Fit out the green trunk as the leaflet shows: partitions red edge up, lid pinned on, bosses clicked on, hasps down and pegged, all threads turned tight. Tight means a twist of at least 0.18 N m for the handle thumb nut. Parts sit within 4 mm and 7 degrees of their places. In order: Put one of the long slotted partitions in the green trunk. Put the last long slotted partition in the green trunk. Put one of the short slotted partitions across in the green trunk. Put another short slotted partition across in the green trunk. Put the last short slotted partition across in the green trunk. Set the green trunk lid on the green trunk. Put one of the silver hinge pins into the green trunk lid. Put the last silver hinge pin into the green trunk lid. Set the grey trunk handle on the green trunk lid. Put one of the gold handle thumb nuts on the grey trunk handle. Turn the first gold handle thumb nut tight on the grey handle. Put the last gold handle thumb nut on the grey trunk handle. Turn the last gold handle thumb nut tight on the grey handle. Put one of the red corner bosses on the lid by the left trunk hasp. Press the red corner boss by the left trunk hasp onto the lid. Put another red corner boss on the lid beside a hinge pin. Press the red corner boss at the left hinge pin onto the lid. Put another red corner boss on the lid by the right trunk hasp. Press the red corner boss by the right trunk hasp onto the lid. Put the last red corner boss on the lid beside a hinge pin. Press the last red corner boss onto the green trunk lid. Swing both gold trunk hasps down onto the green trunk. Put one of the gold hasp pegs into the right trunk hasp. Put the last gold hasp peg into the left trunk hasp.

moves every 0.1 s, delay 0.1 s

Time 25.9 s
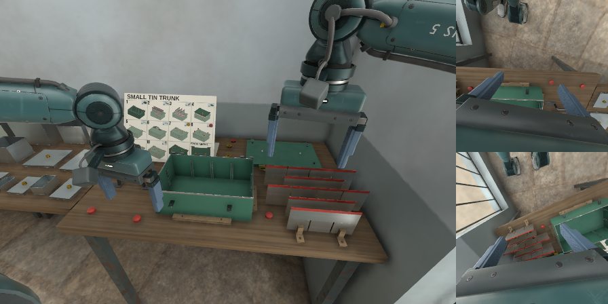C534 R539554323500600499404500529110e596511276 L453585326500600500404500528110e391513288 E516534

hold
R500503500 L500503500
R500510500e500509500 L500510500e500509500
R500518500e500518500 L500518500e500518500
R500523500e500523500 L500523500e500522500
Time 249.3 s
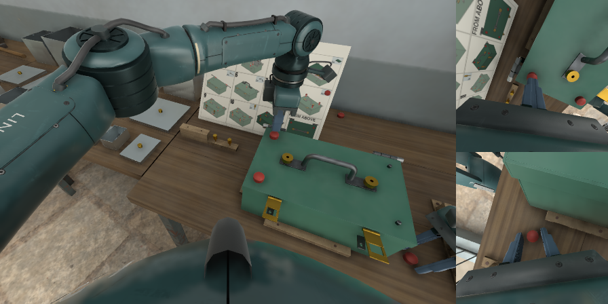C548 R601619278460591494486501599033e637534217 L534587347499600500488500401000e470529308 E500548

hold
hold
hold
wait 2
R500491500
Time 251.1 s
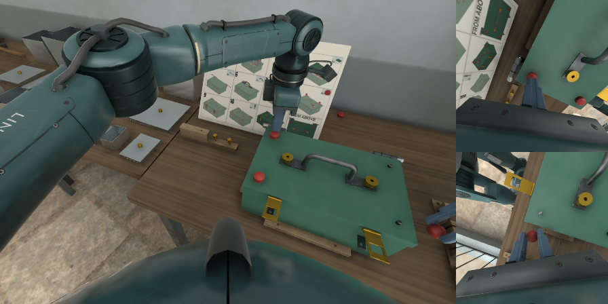C548 R592587282460591494486501599022e636534213 L534586347499600500488500401000e470529308 E500548

R474492511
R482501508
R490509505
R496508502
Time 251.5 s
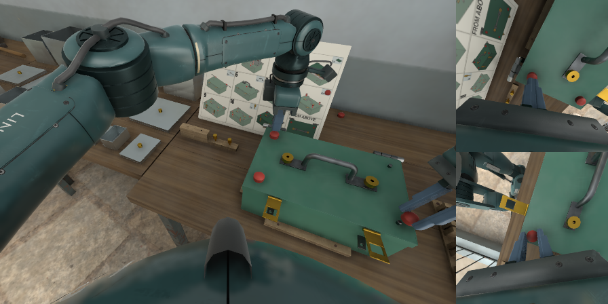C548 R583586286460591493486501599022e638534222 L534586347499600500488500401000e470529308 E500548

R499503500
hold
hold
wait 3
R500503500
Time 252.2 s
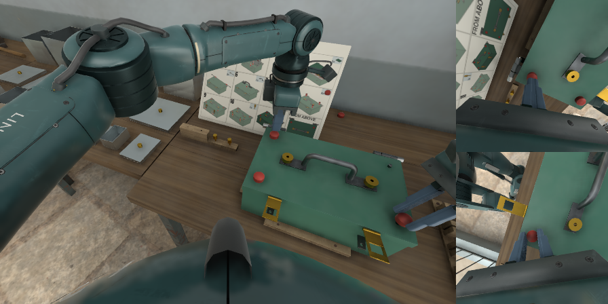C548 R582588286460591494486501599022e638535223 L534586347499600500488500401000e470529308 E500548

R500506500
R499507500
R499506500
R500504500e501504500
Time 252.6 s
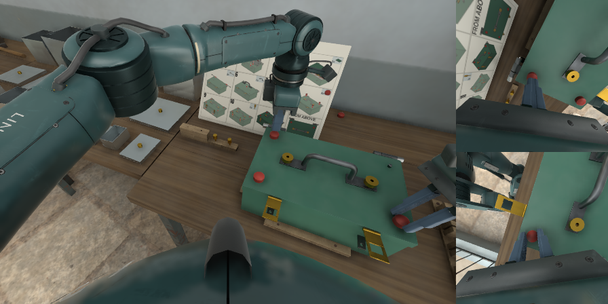C548 R582590286460591494486501599022e638534223 L534586347499600500488500401000e470529308 E500548

hold
hold
hold
R500501500500500500510
R500499500500500500508
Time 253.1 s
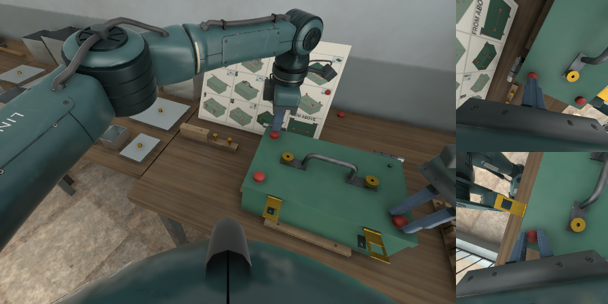C548 R582590286460591494486501599022e638535223 L534586347499600500489500401000e470529308 E500548

R500494499
R500488499500500498500
R498490500501500489500
R496496501503500481470
